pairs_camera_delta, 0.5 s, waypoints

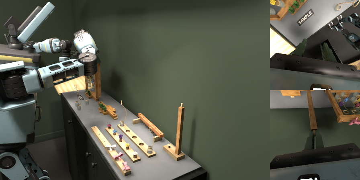R -251 -196 1408, 39 66 65, -70 -24 67, 7. L -516 -135 1579, -1 96 29, -35 27 -90, 51. Base. Camera 602, 1 -95 -31

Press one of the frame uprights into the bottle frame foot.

R: position x=-14 y=+21 z=+26 rotation rx=+0.2 ry=-0.1 rz=+0.0 grip=-6 | L: position x=+0 y=+0 z=+0 rotation rx=+0.0 ry=+0.0 rz=-0.1 | base forward=+0 left=+0 turn_left=+0.0
